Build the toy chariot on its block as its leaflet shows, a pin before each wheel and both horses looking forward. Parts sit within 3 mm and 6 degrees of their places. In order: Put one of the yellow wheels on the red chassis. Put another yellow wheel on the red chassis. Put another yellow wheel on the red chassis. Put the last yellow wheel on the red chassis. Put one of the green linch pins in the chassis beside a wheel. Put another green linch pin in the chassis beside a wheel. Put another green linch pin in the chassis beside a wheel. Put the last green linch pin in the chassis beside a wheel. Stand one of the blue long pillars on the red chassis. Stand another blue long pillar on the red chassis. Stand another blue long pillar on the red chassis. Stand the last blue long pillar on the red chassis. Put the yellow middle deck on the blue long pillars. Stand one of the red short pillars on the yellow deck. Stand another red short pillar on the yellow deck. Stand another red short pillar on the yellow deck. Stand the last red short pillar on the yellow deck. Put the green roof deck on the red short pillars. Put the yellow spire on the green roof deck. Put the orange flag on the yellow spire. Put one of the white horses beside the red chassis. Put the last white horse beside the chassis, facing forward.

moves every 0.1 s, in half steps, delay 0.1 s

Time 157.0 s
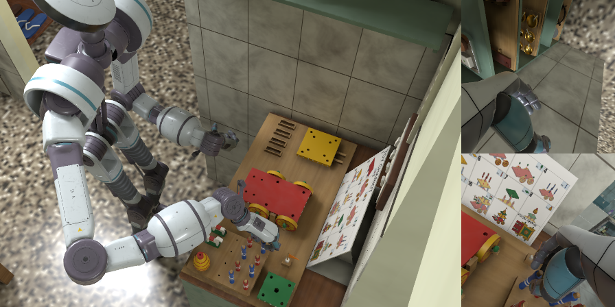C557 R514902424500600500590500457018t522538653i534576655m509577655e389832378 L473967583482534592430430512056t522481653i530404655m506404654e375920600

Rt500505500i500493500m500495500
Ri500493499m500495500
Rt500501500i500497499m500499500
Rt500508497i499496498m500497498
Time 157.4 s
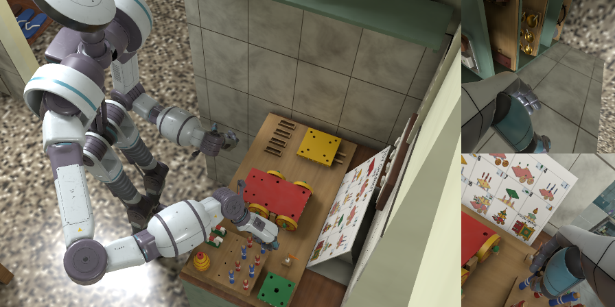C557 R514902424500600500590500457008t522542654i534568655m509572655e389832378 L473967583482534592430430512056t522481653i530404655m506404654e375920600

Rt501514495i498495498m500495497
Rt502517494i498493497m499493496
hold
Ri498492497m499492496
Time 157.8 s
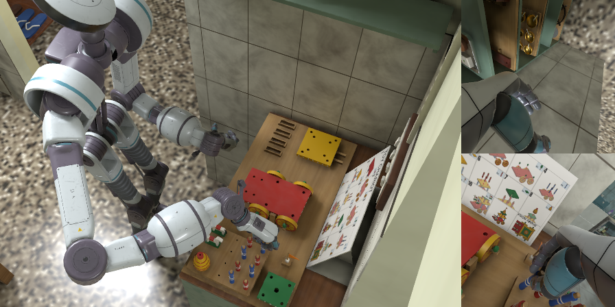C557 R514902424500600500590500457004t521545652i534567654m509572654e389832378 L473967583482534592430430512056t522481653i530404655m506404654e375920600

R500490500m500492497
R500474500
R505454506
R514442521e522478502
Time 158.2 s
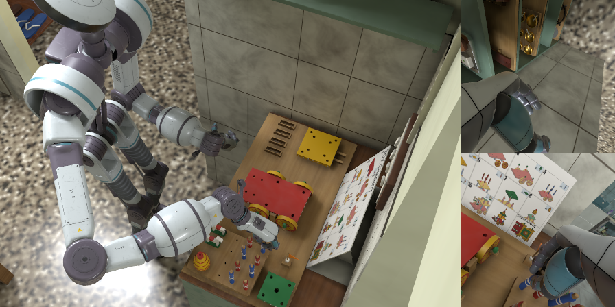C557 R514898424500600500590500456004t522545652i534566654m509572654e389831378 L473967583482534592430430512056t522481653i530404655m506404654e375920600

R531436544e548482510
R553436569498498499500e577492522
R567450590e598504533
R575456599498500499500e610506544
